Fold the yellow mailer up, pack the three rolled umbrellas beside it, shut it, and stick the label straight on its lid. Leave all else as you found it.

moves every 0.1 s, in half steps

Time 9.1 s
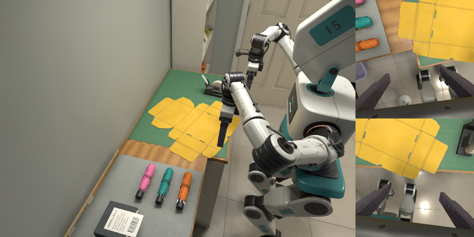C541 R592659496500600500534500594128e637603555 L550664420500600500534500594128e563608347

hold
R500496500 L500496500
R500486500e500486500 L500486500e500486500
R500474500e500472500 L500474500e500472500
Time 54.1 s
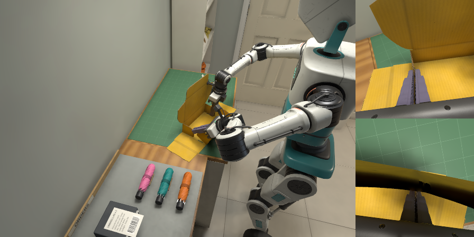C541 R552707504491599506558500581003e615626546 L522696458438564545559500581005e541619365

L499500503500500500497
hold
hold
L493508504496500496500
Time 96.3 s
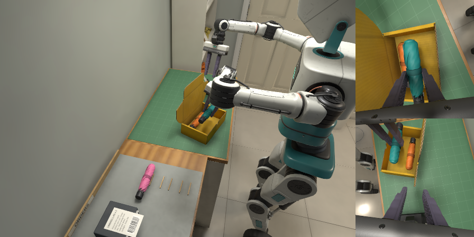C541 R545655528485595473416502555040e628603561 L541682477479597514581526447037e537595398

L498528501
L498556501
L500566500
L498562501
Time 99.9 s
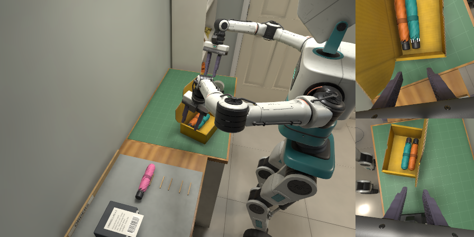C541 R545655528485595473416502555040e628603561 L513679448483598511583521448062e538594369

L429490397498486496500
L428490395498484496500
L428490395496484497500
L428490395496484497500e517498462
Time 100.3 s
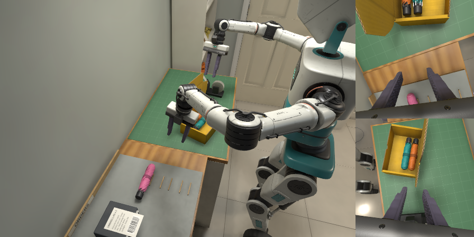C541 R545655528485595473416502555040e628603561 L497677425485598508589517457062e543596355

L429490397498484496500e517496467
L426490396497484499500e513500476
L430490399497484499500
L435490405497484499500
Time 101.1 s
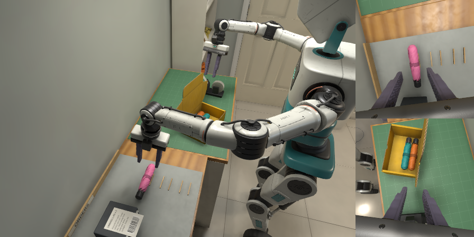C541 R545655528485595473416502555040e628603561 L471673388488599504596513476062e545597350

L496500497
L500500500499500503500
L500500500
hold
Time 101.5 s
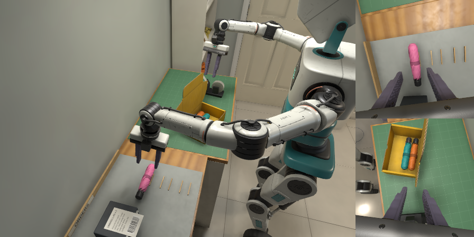C541 R545655528485595473416502555040e628603561 L471673387487599503596513476062e545597350

L497514499500500500496
L494542496
L490564494e495520512
L489570492e492520515
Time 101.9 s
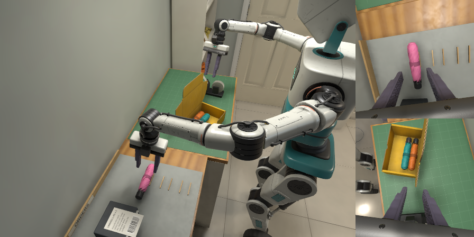C541 R545655528485595473416502555040e628603561 L470679387487599503596513476061e544600352

L488570495
L490572498499500503500
L491568500
L491556500
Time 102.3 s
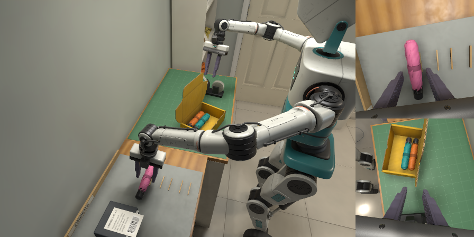C541 R545655528485595473416502555040e628603561 L467697386486599503596514476058e542607356

L495536503
L498514501
hold
hold
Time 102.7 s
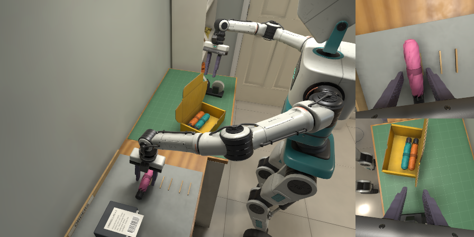C541 R545655528485595473416502555040e628603561 L466702386486599503596514476058e542609358

L500500500
L500500500500500500493
hold
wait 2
L500500500500500500493
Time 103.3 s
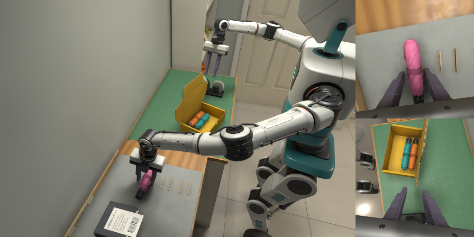C541 R545655528485595473416502555040e628603561 L466702386486599503596514476051e542609358

hold
L500500500500500500493
hold
L500500500500500500493
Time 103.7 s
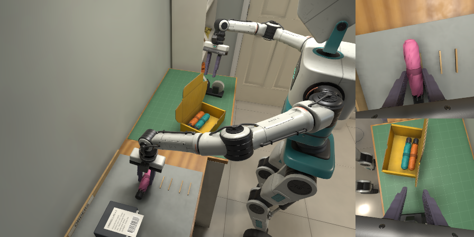C541 R545655528485595473416502555040e628603561 L466702386486599503596514476038e542609358

hold
hold
hold
L503480501
L511442499
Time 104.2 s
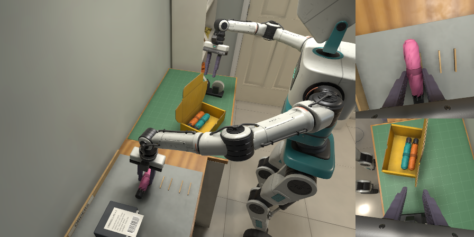C541 R545655528485595473416502555040e628603561 L467699386486599503596514476037e542609357

L524408508
Re498500501 L540394522500504496500e518444464
L559412547498508492500
L579452574496512491500
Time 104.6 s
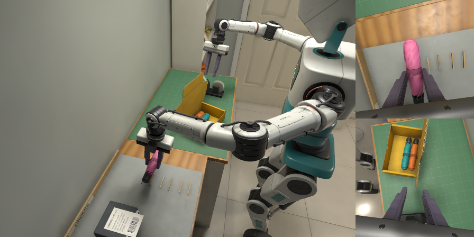C541 R545655528485595473416502555040e628603561 L477679393489599503595512472037e545598350

L590484591495516489500
L593498597496516487500e487490527
L591502598496516487500e480488541
L592504600496516487500e480490546
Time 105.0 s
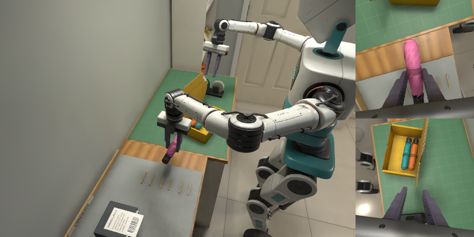C541 R545655528485595473416502555040e628603561 L498679415497600499592502460037e543596354

L593504597496516488500e478496554
L593502597496516488500e478498560
L591502598496516488500e479496571
L587504599496514488500e481498579
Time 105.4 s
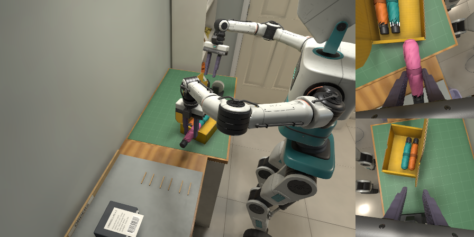C541 R545655528485595473416502555040e628603561 L518679436505600495586493449037e538594368

L584504601498510492500e485498586
L578506604500506496500e489504590
L573506607e495506594
L569508607e502508597
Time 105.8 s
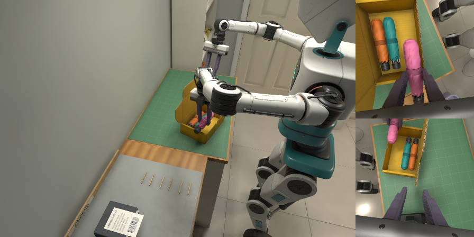C541 R545655528485595473416502555040e628603561 L536681460508599494583490446037e536595389

L560508593e507508586
L548504574e510508569
L532502547e508504543
L512500519
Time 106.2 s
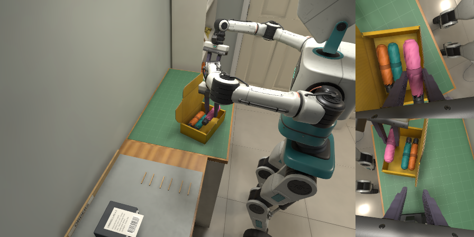C541 R545655528485595473416502555040e628603561 L545682474508599494583490446037e538596405

L501500502
hold
hold
L498522501
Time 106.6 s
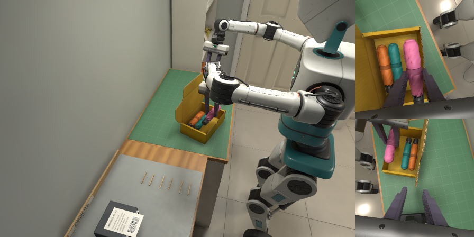C541 R545655528485595473416502555040e628603561 L545682474508600495584490446037e538596405

L496548502499502498500
L495558503
L496556504
L499552503501500502500e503524510
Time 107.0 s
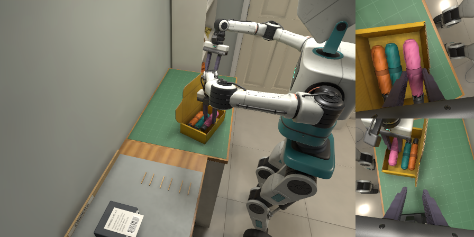C541 R545655528485595473416502555040e628603561 L544695474509599494583489445037e538604407

L498546501e504516512
L498540501e503520505
L500536500e503522505
L500522500
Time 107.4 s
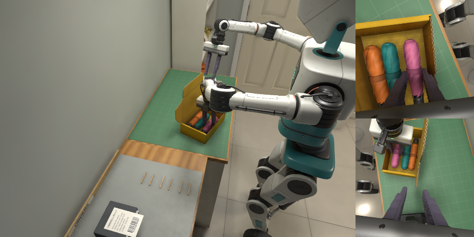C541 R545655528485595473416502555040e628603561 L544704475509599494583489445037e539608409

hold
hold
hold
L500500500
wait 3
L500500500500500500510
L500500500500500500505
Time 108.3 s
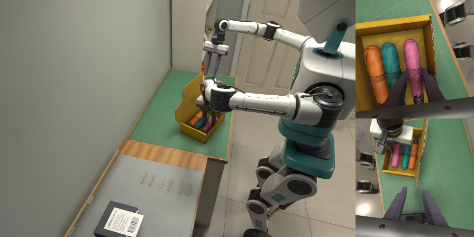C541 R545655528485595473416502555040e628603561 L544704475508599494583490445037e539608409

hold
hold
L498486501
L495450503
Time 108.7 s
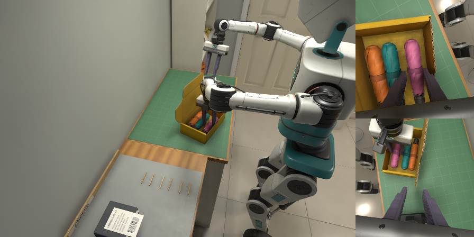C541 R545655528485595473416502555040e628603561 L544701475509599494583489445042e539608409

L488414499
L479394488503500501500e492440470
L466394468506500499500e489442443
L449410438511500499500e489456410
